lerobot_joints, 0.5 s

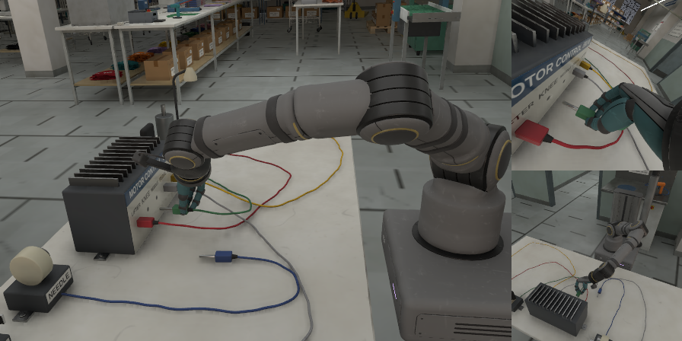R joints 124 -57 114 88 12 55 107, 558 -19 60, 31 -5 -95, -17 -99 0, 10, tips 13 29 104, 17 53 105, 3 50 105. Torso joints 526. Base. Camera 296 739 477, 15 -90 -40, -99 -14 -4
{"j1.pos": 124.4, "j2.pos": -57.1, "j3.pos": 114.1, "j4.pos": 88.3, "j5.pos": 11.9, "j6.pos": 54.8, "j7.pos": 106.7, "grip.pos": 12, "thumb_x.pos": 12.6, "thumb_y.pos": 28.9, "thumb_z.pos": 104.3, "index_x.pos": 17.3, "index_y.pos": 53.0, "index_z.pos": 105.4, "middle_x.pos": 3.1, "middle_y.pos": 50.0, "middle_z.pos": 104.7, "t1.pos": 525.8, "forward.pos": 0.0, "left.pos": 0.0, "turn_left.pos": 0.0}

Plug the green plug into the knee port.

{"j1.pos": 125.4, "j2.pos": -57.4, "j3.pos": 114.8, "j4.pos": 87.0, "j5.pos": 11.9, "j6.pos": 53.7, "j7.pos": 105.4, "grip.pos": 0, "thumb_x.pos": 13.8, "thumb_y.pos": 42.6, "thumb_z.pos": 99.7, "index_x.pos": 17.0, "index_y.pos": 43.6, "index_z.pos": 102.4, "middle_x.pos": 3.4, "middle_y.pos": 45.8, "middle_z.pos": 103.0, "t1.pos": 525.8, "forward.pos": 0.2, "left.pos": 0.1, "turn_left.pos": 0.0}
